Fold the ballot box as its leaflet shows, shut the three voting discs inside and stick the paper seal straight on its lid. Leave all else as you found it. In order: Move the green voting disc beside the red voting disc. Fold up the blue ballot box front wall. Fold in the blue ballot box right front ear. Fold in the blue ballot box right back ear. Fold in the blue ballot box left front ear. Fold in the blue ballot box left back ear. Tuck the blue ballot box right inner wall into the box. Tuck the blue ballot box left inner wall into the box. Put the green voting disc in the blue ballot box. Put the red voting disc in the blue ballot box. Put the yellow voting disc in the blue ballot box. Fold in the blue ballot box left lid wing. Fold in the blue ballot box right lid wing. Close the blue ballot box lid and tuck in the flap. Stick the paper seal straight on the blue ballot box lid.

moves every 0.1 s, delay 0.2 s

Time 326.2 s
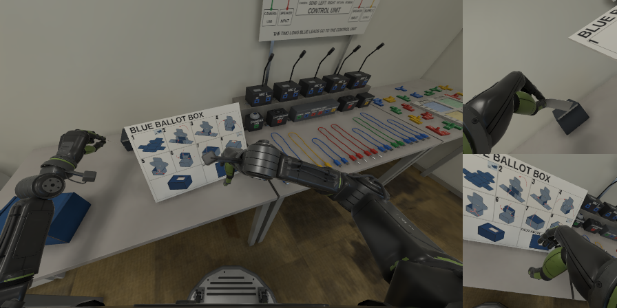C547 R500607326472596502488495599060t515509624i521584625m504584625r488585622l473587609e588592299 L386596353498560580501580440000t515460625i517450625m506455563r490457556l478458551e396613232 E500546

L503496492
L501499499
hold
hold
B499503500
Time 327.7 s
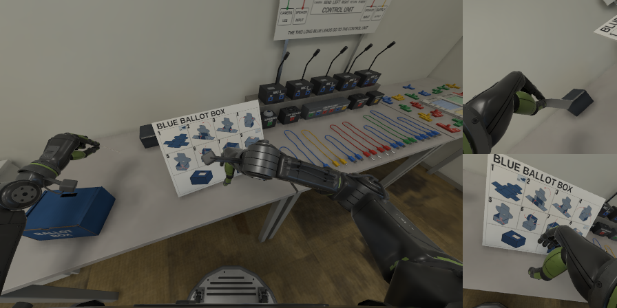C547 R500607326472596502488495599060t515509624i521584625m504584625r488585622l473587609e587592299 L388593344502565576497576435000t515460625i517450625m506455562r489457556l478458551e391607222 E500546

B483557499
B483560499
B482562500
B482563500
B481564500
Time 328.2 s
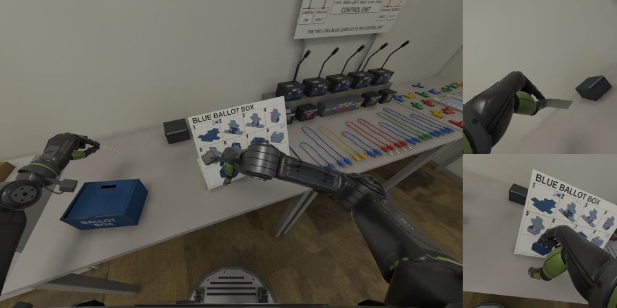C547 R500607326472596502488495599060t515509624i521584625m504584625r488585622l473587609e587592299 L388593344503565576497576436000t515460625i517450625m506455562r489457556l478458551e391607222 E500546

R501499499 B481565500
B481565500
B482564500
B482563500
B483562500
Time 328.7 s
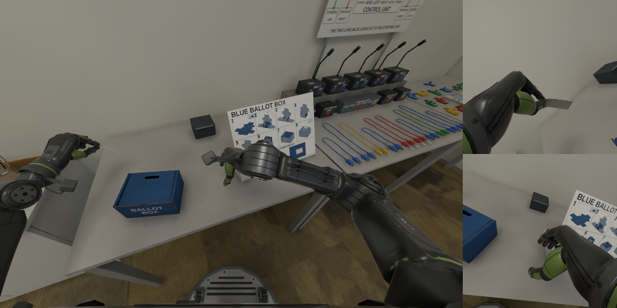C547 R500607326472596502488495599060t515509624i521584625m504584625r488585622l473587609e591592301 L388594344503564576497576436000t515460625i517450625m506455562r489457556l478458551e395607223 E500546

B483559500
B484556500
B485553499
B486549499
B487545500
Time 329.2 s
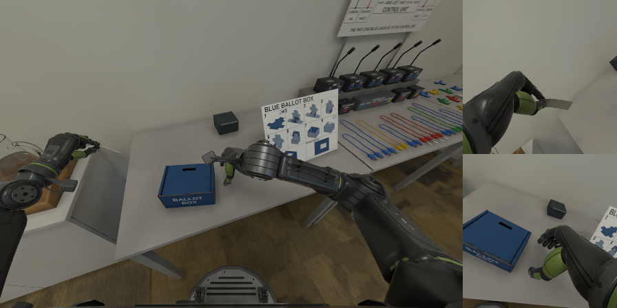C547 R500607326472596502488495599060t515509624i521584625m504584625r488585622l473587609e591592300 L389593344503564576497576436000t515460625i517450625m506455562r489457556l478458551e395607223 E500546

B488541500
B490536500
Lt505490497 B492530500
B493524500
L503499501500500500500 B494519500
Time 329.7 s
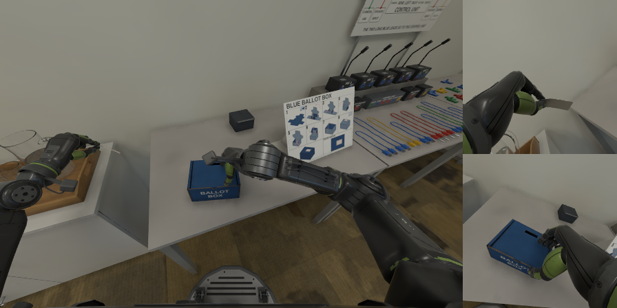C547 R500607326472596502488495599060t515509624i521584625m504584625r488585622l473587609e589592300 L389594344503564576497576436000t515460625i517450625m506455562r489457556l478458551e393607223 E500546

B496513500
L501498499 B498507500
hold
hold
hold
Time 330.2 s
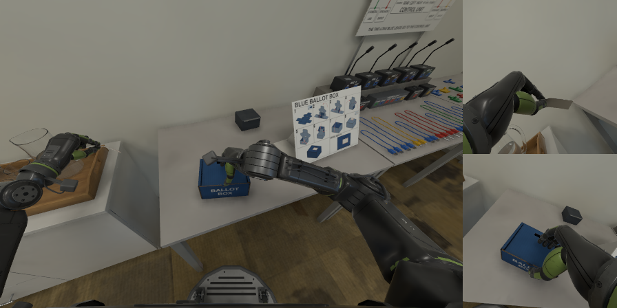C547 R500607326472596502488495599060t515509624i521584625m504584625r488585622l473587609e589592299 L389593344503564576497577436000t515460625i517450625m506455562r489457556l478458551e392607222 E500546

hold
hold
R505499506501493498500t500501500i500499500m500499500r500499500l500499500 L521501498501501500500
R511499514501486497500 L544503498502502500500
R514498518501483497500 L554503498502502500500
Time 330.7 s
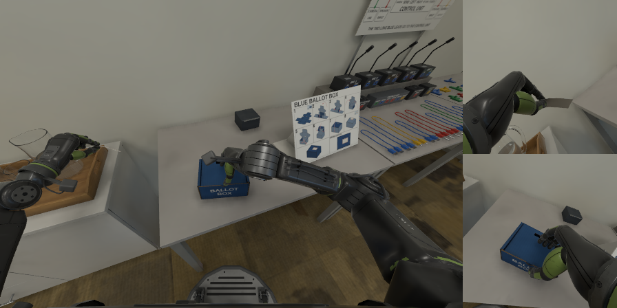C547 R501607327473596501484495598060t515509624i521584625m504584625r488585622l473587609e589591299 L392594344503564577497577436000t515460625i517450625m506455562r489457556l478458551e394608222 E500546

R513498517502483497500 L553503498502502500500
R512498517502483497500 L551504497502502500500
R512498516502483496500 L550504497502502500500
R512498516502483496500 L550503497502503499500
R512498517502483497500 L551503497
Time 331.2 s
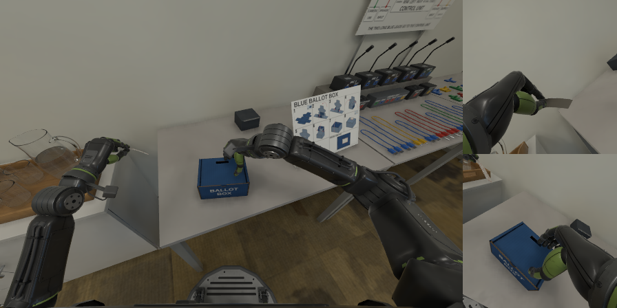C547 R507607336481598495453495588059t515510624i521583625m504583625r488584622l473586609e598586297 L419596343506561579495579439000t516460625i517449625m506455562r489457556l478458551e411624226 E500546

R512498516502483497500 L552504497502502500500
R513497514502483497500 L552504497502503500500e545516503
R513496510502483497500 L551504497502503500500e538511501
R513496507502483497500 L550503497502502500500e526506499
R513495504503483496500 L551504496502502500500e518504499
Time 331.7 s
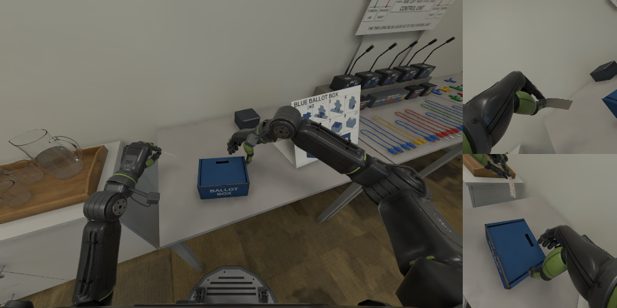C547 R513606344489599493427497568059t515510624i521583625m504583625r488584622l473586609e600581297 L446599343509558581493581442000t516460625i517449625m506455562r489457556l478458551e433633229 E500546

R514495501503483496500 L551505496502503499500e516503500
R514495499502483496500 L550504497502503499500e517503501
R514494499501483496500 L550504497502503500500e518502503
R515495499501483496500 L550504497502502500500e518502503
R514495498502483496500 L550504497502502500500e518501504
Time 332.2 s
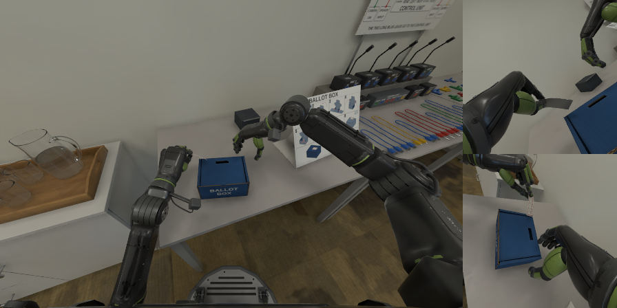C547 R520604346497600494410500544059t515510624i521583625m504583625r488584622l473586609e602579298 L471601342513556582492583445000t516460625i517449625m506455562r489457556l478458551e441634229 E500546

R514494498502483496500 L550504497502503500500e518501506
R514494498502483496500 L546504496502503500500e517501506
R514495498502483496500 L528502497e510500504
R513495498502483496500 Le502499502
R513495498501483495500 L499499499
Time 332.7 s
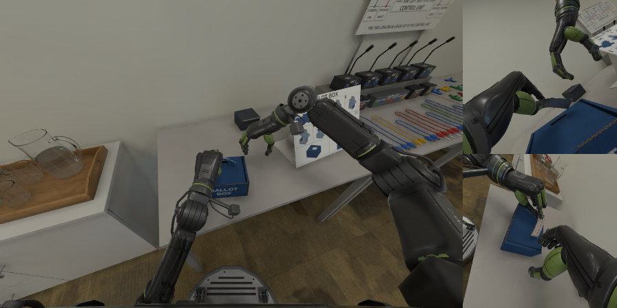C547 R528602345505600497401505514059t515510624i521583625m504583625r488584622l473586609e602575298 L496603341516553583490585448000t516460625i517449625m506455562r489457556l478458551e452635231 E500546

R512495498501484496500
R507496498501490498500
R502498499
R500499499500500499500
hold
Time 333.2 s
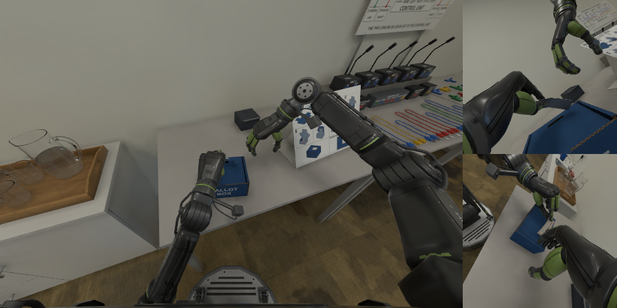C547 R534600345510599501401510489059t515510624i521583625m504583625r488584622l473586609e601573300 L497603341516553583490585448000t516460625i517449625m506455562r489457556l478458551e452635231 E500546

hold
hold
R498499499 L499499500
L498500500
R498499499
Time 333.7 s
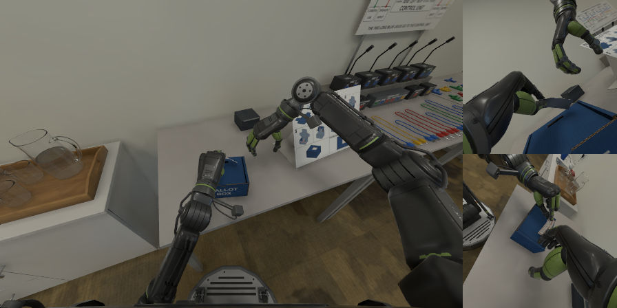C547 R534600345511599501401511489059t515510624i521583625m504583625r488584622l473586609e601572300 L497603341516553583490585448000t516460625i517449625m506455562r489457556l478458551e452635231 E500546

hold
hold
hold
L499499499500507499500
L500499499500514499500
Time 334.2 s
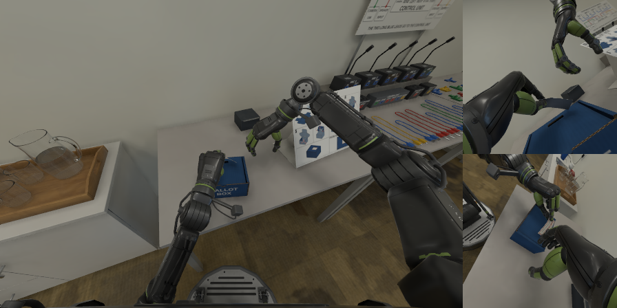C547 R534600345511599501401511489059t515510624i521583625m504583625r488584622l473586609e601572300 L497604341516553583490585448000t516460625i517449625m506455562r489457556l478458551e452635231 E500546

L499499500500517500500
L499500500500516500500
L499505499500511500500
L498510497500506500500
L496511495
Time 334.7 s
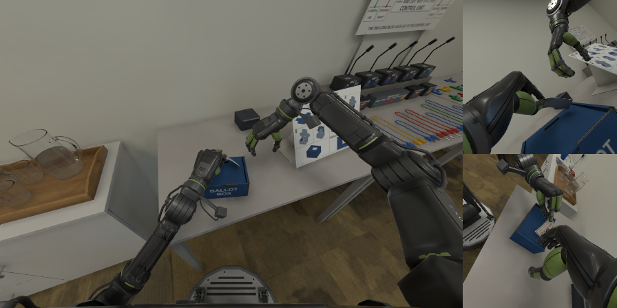C547 R534600345511599501401511489059t515510624i521583625m504583625r488584622l473586609e601572300 L498604341536553577478585452000t516460625i517449625m506455562r489457556l478458551e432632240 E500546

L494510493
L494509493
R498500499 L495509494
R490506499 L495510495
R482513500 L495510495
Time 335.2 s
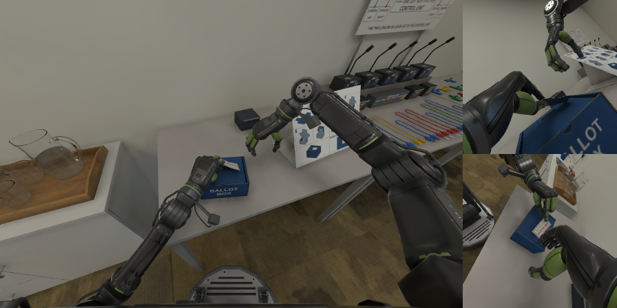C547 R534600345511599501401511489059t515510624i521583625m504583625r488584622l473586609e601572300 L496610338538553576476585453000t516460625i517449625m506455562r489457556l478458551e426631235 E500546

R478516501500501500500 L496509496
R478516501 L497508497
R479516500 L498508497
R481515500e489503505 L498507497
R488509500e494501503 L499504498
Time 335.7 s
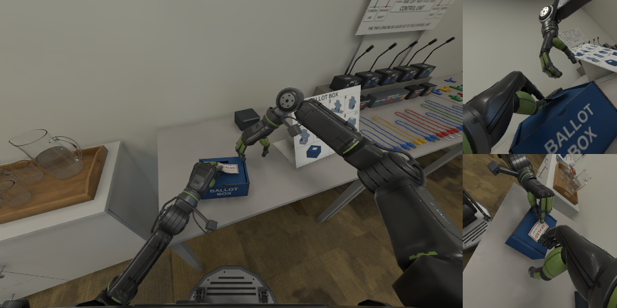C547 R523609345511599501401511490059t515510624i521583625m504583625r488584622l473586609e594577302 L494616337538553576476585453000t516460625i517449625m506455562r489457556l478458551e426631230 E500546

R495502499
L500499499
hold
hold
hold
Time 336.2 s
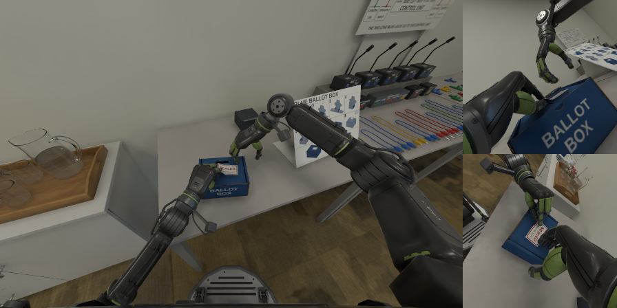C547 R520611346511599501401511490059t515510624i521583625m504583625r488584622l473586609e593577303 L493617336538553576476585453000t516460625i517449625m506455562r489457556l478458551e426631229 E500546

R501499499
L501499499
hold
hold
hold
R498502499 L501499499500498499500
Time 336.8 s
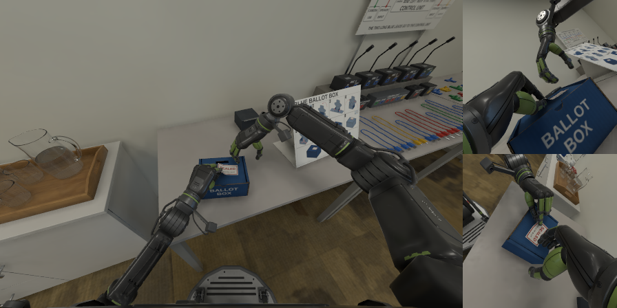C547 R520611346511599501401511490059t515510624i521583625m504583625r488584622l473586609e593577303 L494617336538553576476585453000t516460625i517449625m506455562r489457556l478458551e426631229 E500546

R495505499 L502499498500496499500
R494506498500501500500 L503499497500495500500
R494506498 L503499496500495501500t503491497
R494506498 L502499497500496500500
R494506498
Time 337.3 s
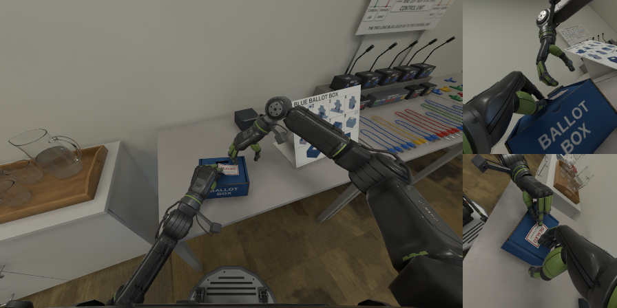C547 R518614345511599501401511491059t515510624i521583625m504583625r488584622l473586609e592578303 L494617336533553578480585451000t516460625i517449625m506455562r489457556l478458551e434633225 E500546

hold
R498500499
hold
L500499499
R500499499
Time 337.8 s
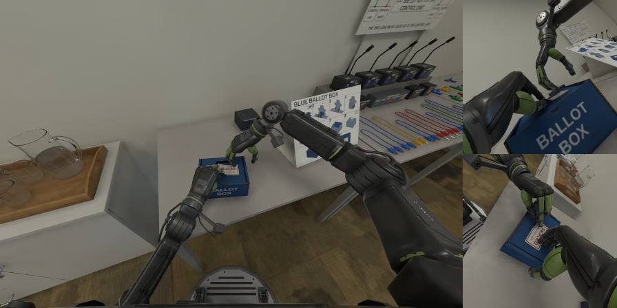C547 R516616345511599501401511491059t515510624i521583625m504583625r488584622l473586609e591579303 L495617336532553579481585451000t515460625i517449625m506455562r489457556l478458551e436633224 E500546

R500503496 L500499499500499500500
R500506494 L501499498500498500500
R499507495
R499506497
R499504498
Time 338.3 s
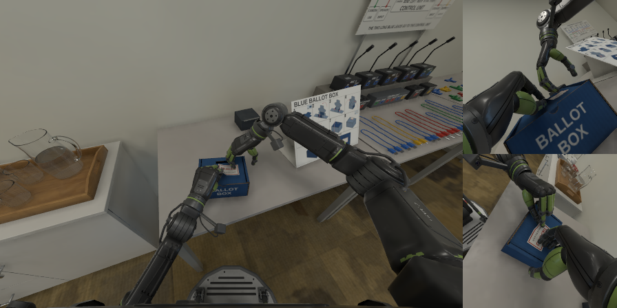C547 R516618344511599501401511491059t515510624i521583625m504583625r488584622l473586609e591580303 L495617335530553579482585450000t515460625i517449625m506455562r489457556l478458551e438634223 E500546

hold
hold
Rm500502500
R500504499i501501500m500502501
R500505499
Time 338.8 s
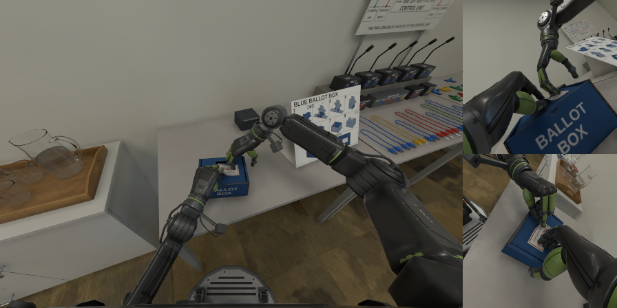C547 R516619343510599501401511491058t515510624i521583625m504582625r488584622l473586609e592581303 L495617335530553579482585450000t515460625i517449625m506455562r489457556l478458551e438634224 E500546

R500506499
R501507499m500503501
R501507499500500498500i500502501
Ri500503501m500504502
Rm500505502
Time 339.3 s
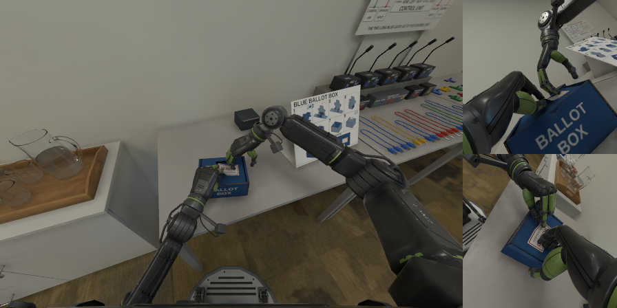C547 R516619344509600501401509491057t515510624i521582625m504582625r488584622l473586609e592581303 L495617336530553579482585450000t515460625i517449626m506455562r489457556l478458551e438634224 E500546

R501507499
Lt503493498i501506498
Ri501504500m500505501 L500499500t501498499i500502499
R500508499 L500497501t500501500i500499500
Rm500506501 L501496502t500503500i499497500
L500497502t500505500i499495500
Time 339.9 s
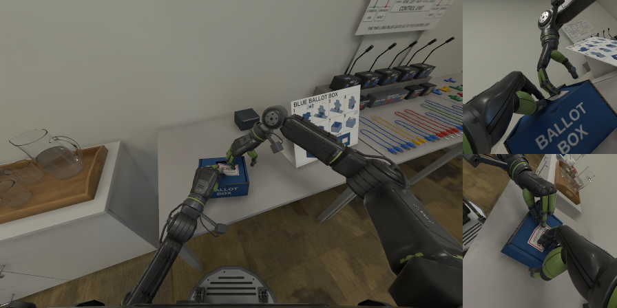C547 R516619344509600502401509491057t515510624i521582625m504582625r488584622l473586609e592581303 L495617336530553579482585450000t515460625i517449625m506455562r489457556l478458551e438634224 E500546

L500497502t500512500i498488500m500501505r500500503l501502502
Ri500504500 L500497502t500512499i499490500m500501504r500501504l500501503
Lt500510499m500501507r500502507l501502505
Ri500505500m500507501 L500499500t501506499m500500503l500501503
Rm499507502 L499499498m500502505r500500503l500500502
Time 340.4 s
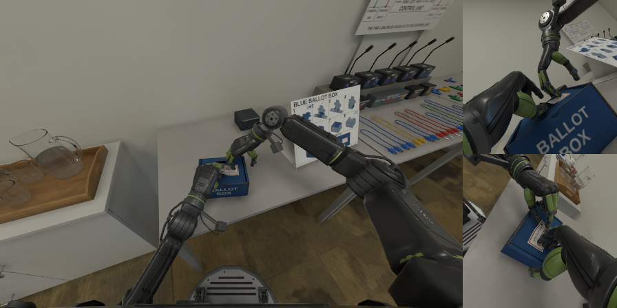C547 R516619344509600502401509491058t515510624i521582625m504582625r488584622l473586609e592581303 L495615337530553579482585450008t514470624i515439625m506456566r490458558l478459553e438634226 E500546

L498499496t501504501m500501504r500500502l500500502
L497500495t501503501r500500502
R500508499 L497500494t501502501l501500502
L496499491t500502501m500499502r500500502
R501508499 L494498488r500501501l501500501
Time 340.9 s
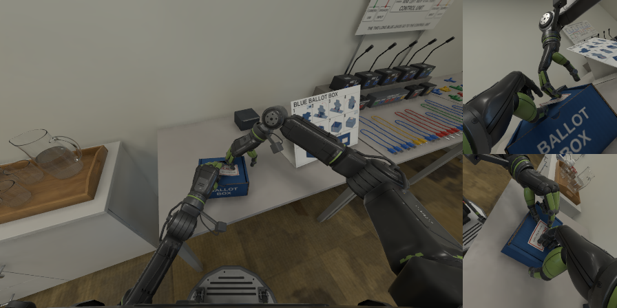C547 R516619344509600502401509491059t515510624i521584625m504584625r488584622l473586609e592581302 L495615336530553579482585450011t516473624i515436625m506457573r490459564l478460558e437634225 E500546

L492497487500501501500t498501501
Ri500498500m499501502 L491497488500504501500l500501501
Ri500497500m498498502 L488497492499510501500t497500500
Ri500497500m499497502 L485499497498515502500t500496500
Ri500498500m499496502 L484499500497517502500
